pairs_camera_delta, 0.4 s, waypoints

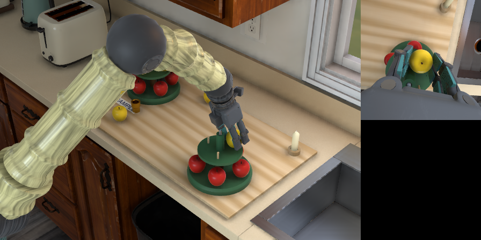R 160 49 1724, 27 66 70, 57 47 -67, 48. Camera 2112, -2 -81 -59

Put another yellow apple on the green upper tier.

position x=+0 y=+0 z=+0 rotation rx=+0.1 ry=+0.0 rz=+0.0 grip=+17
